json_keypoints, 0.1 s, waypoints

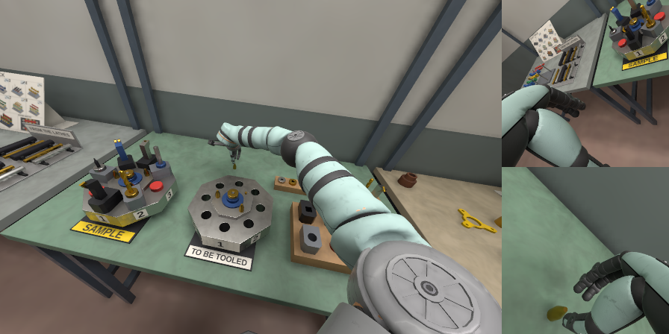R 691 -398 906, 0 -1 -100, 60 -80 0, 24, tips 12 21 104, 20 57 106, 5 58 105. L 270 330 1201, 0 0 -100, -100 0 0, 81, tips 13 10 103, 18 -89 104, 3 -90 105. Base. Head -36 31. Camera 141 -52 1367, 61 -50 -61, -58 -81 8
{"right": {"points": [690.8, -397.3, 1025.6, 677.2, -380.3, 905.5, 703.8, -415.6, 905.7], "thumb": [12.5, 21.0, 104.5], "index": [20.3, 57.5, 105.6], "middle": [5.5, 58.1, 105.0]}, "left": {"points": [269.9, 329.6, 1321.3, 219.4, 329.7, 1201.4, 320.0, 329.7, 1201.2], "thumb": [12.7, 10.3, 103.3], "index": [17.8, -89.0, 104.3], "middle": [3.4, -89.5, 105.3]}, "base": [0.0, 0.0, 0.000], "head": [-0.623, 0.543]}

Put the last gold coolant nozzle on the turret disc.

{"right": {"points": [691.0, -398.1, 996.0, 677.6, -380.3, 876.0, 703.5, -415.4, 875.9], "thumb": [12.6, 21.5, 104.5], "index": [20.2, 57.1, 105.2]}, "left": {"points": [270.4, 329.8, 1321.1, 220.0, 329.9, 1201.1, 320.6, 329.9, 1201.0]}, "base": [-0.5, -0.1, -0.001], "head": [-0.619, 0.544]}
